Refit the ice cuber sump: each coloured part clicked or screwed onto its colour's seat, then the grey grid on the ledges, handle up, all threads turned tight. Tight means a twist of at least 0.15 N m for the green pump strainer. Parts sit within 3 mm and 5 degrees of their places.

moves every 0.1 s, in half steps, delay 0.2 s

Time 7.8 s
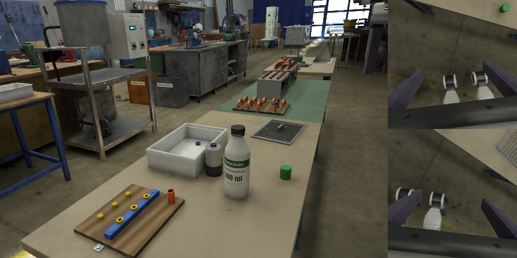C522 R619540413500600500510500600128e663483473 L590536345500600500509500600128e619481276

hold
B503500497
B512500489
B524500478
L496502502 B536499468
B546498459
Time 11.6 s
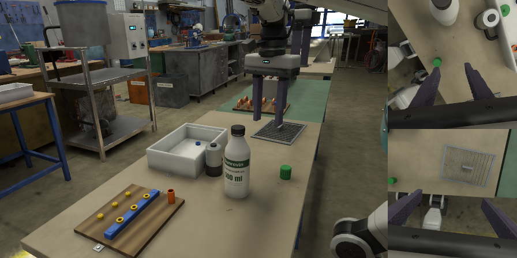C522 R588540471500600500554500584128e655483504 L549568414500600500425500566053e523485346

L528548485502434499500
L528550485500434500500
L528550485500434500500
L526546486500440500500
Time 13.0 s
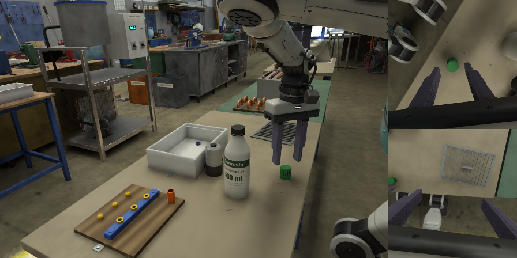C522 R588540471500600500554500584128e655484504 L561593408500600500403500475053e523492352

L499532498
L500532500500500500460
L500522500500500500460
L500510500500500500460
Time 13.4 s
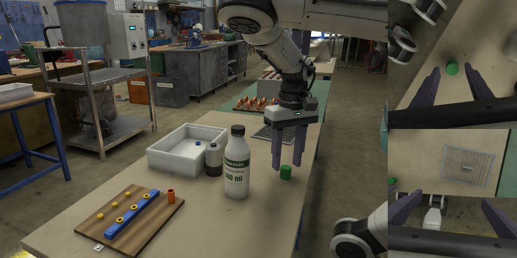C522 R588540471500600500554500584128e655484504 L561599407500600500403500475053e522496354

hold
L500500500500500500462
hold
hold
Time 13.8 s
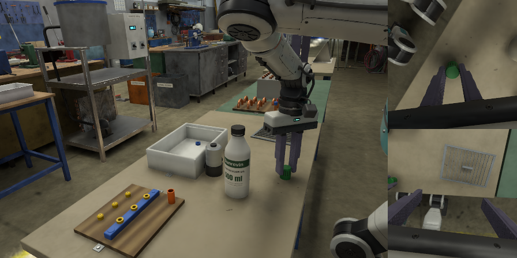C522 R588540471500600500554500584128e655484504 L561601407500600500403500475027e522497354

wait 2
L500492500
L498480501500496500500
L488460502500484500500
L476440506500470500500
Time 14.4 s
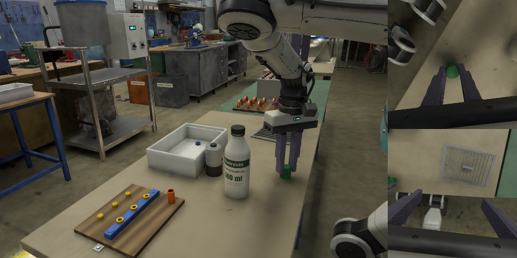C522 R588540471500600500554500584128e655484504 L561599407500600500403500474027e522496354

L463430511498456501500
L453432514497444499500e503460476
L449450516499440498500
L447468515500438500500
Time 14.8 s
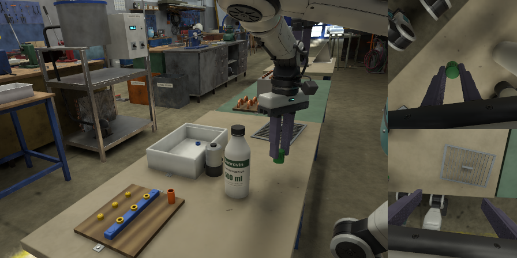C522 R588540471500600500554500584128e655483504 L554585409500600500417500445027e522488348

L448476517501438502500
L448478517501438502500
L447478515500438500500
L447478515500438500500
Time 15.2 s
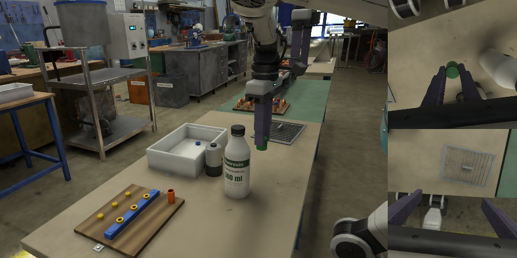C522 R588540471500600500554500584128e655483504 L542579413500600500451500413027e522486345

L447478515500438500500
L447480515499438503500e506486506
L448482517499438503500e507486510
L449484516500438500500e506492511
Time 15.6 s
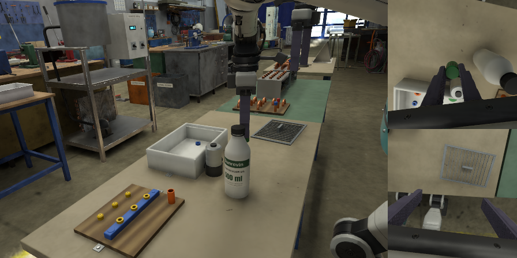C522 R588540471500600500554500584128e655483504 L530574416500600500497500400027e523484345

L448490517500438500500
L447496515501438502500
L449500514501438502500
L448500517501438502500
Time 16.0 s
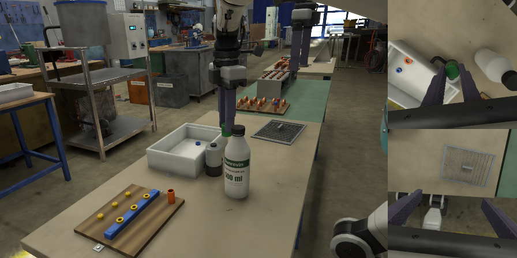C522 R588540471500600500554500584128e655483504 L520572419500600500538500407027e524483347

L448500517500438500500
L448502517500438500500
L449510514500438500500
L450524513501440502500
